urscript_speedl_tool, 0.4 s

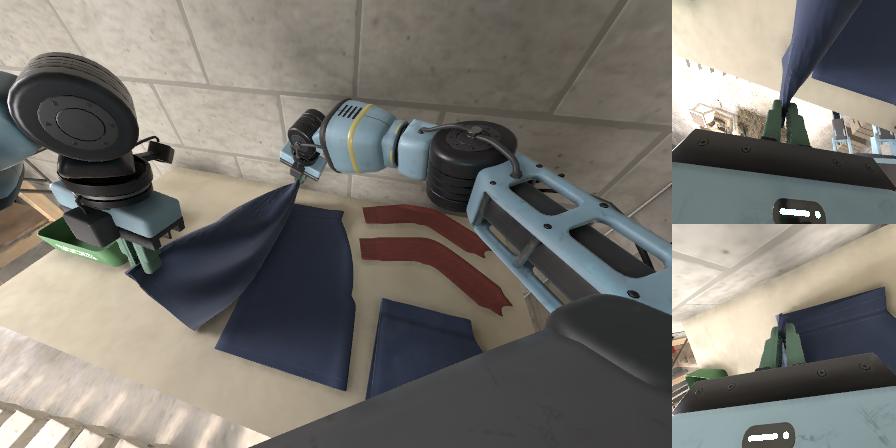R -107 383 565, -25 86 45, 88 40 -27, 7. L -275 269 187, -27 96 -10, 94 23 -26, 9. Base. Head -17 46. Camera 521, 0 72 70, 100 0 0

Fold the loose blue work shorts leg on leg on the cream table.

speedl(in_tool([0.002, 0.034, -0.001, 0.07, -0.04, 0.04]), a=5) # right
rq_move(238) # right
speedl(in_tool([-0.005, 0.115, -0.011, 0.05, -0.01, -0.01]), a=5) # left
rq_move(242) # left
set_base([0.000, 0.000, 0.000])
set_head([0.00, 0.00])
